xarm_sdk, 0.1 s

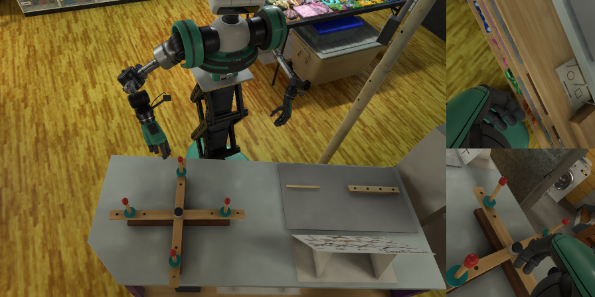R 341 -441 1126, 0 1 -100, 99 16 0, 50, tips 15 14 124, 24 79 125, 6 80 125, -10 40 66, -21 39 59. L 224 218 915, 7 -91 -42, -50 -40 77, 52, tips 15 -13 124, 21 -80 125, 4 -81 125, -12 -80 121, -27 -83 110. Base. Camera 1031 -571 2077, -51 31 -80, 42 90 8
right.set_servo_cartesian([341.4, -440.6, 1126.5, 179.9, -0.4, 99.1])
right.set_gripper_position(445)
right.move_thumb(14.7, 14.2, 124.1)
right.move_index(23.9, 79.3, 125.4)
right.move_middle(6.4, 79.6, 125.1)
right.move_ring(-9.9, 40.0, 66.0)
right.move_little(-21.1, 39.1, 59.3)
left.set_servo_cartesian([223.9, 218.2, 914.8, 118.5, -28.8, -10.2])
left.set_gripper_position(464)
left.move_thumb(15.3, -13.3, 124.1)
left.move_index(20.7, -80.4, 125.0)
left.move_middle(3.7, -80.9, 125.0)
left.move_ring(-12.3, -80.4, 121.3)
left.move_little(-27.2, -83.1, 109.7)
base.move(0.0, 0.0, 0.0)

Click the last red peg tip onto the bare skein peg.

right.set_servo_cartesian([334.4, -463.8, 1132.0, 180.1, -0.3, 99.1])
right.set_gripper_position(447)
right.move_thumb(14.8, 14.7, 124.1)
right.move_index(23.9, 78.6, 125.3)
right.move_middle(6.3, 79.0, 125.1)
right.move_ring(-9.9, 40.2, 65.9)
right.move_little(-21.1, 39.1, 58.8)
left.set_servo_cartesian([224.2, 218.3, 914.7, 118.5, -28.7, -10.2])
left.move_thumb(15.0, -12.7, 124.1)
left.move_index(20.7, -80.3, 125.0)
left.move_middle(3.7, -81.5, 125.0)
left.move_ring(-12.2, -80.3, 121.5)
left.move_little(-27.5, -82.5, 109.5)
base.move(0.0, 0.1, 0.0)
